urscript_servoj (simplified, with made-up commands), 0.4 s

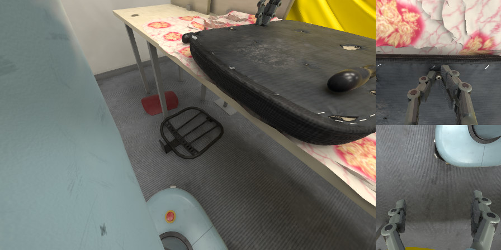R joints -24 0 136 0 -104 0, 217 -241 588, 0 0 -100, 0 100 0, 104. L joints 75 15 41 6 -108 -116, 676 403 819, 0 1 -100, 97 -23 0, 9. Torso joints 279. Camera 123 63 944, 34 52 -78, 83 -55 0
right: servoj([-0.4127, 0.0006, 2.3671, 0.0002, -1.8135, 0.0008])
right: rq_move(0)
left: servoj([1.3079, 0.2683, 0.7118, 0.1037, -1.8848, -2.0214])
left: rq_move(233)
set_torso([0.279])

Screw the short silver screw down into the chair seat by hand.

left: servoj([1.2994, 0.2695, 0.7301, 0.1075, -1.8866, -2.8676])
left: rq_move(235)
